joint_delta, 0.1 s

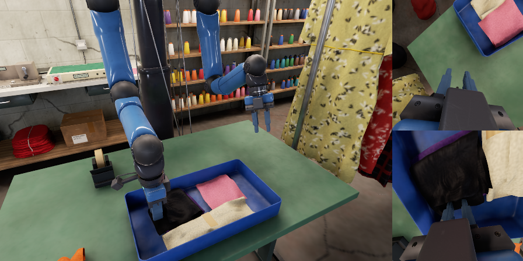R joints 0 31 59 0 -90 -90, 613 -219 26, -1 0 -100, 100 0 -1, 21. L joints -1 9 115 0 -103 -45, 540 212 169, 37 0 -93, -66 -70 -26, 30. Torso joints 716. Base. Camera 1065 -293 548, -79 36 -49, 42 91 -1

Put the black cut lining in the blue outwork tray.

R500500499500501500503 B500500500
